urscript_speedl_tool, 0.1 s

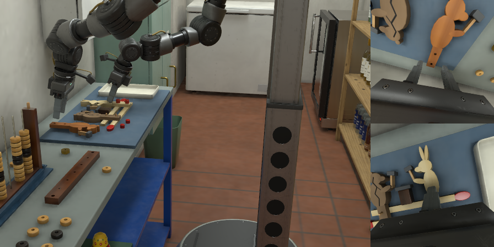R -277 558 1752, -38 92 5, 15 1 99, 0. L -412 531 1512, -21 98 3, -7 2 -100, 47. Base. Camera 606, 0 35 94, 100 -1 0

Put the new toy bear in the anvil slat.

speedl(in_tool([0.000, 0.000, 0.000, 0.00, 0.00, 0.00]), a=5) # right
rq_move(255) # right
speedl(in_tool([-0.010, -0.002, 0.004, 0.00, 0.02, 0.16]), a=5) # left
rq_move(146) # left
set_base([0.000, 0.000, 0.00])
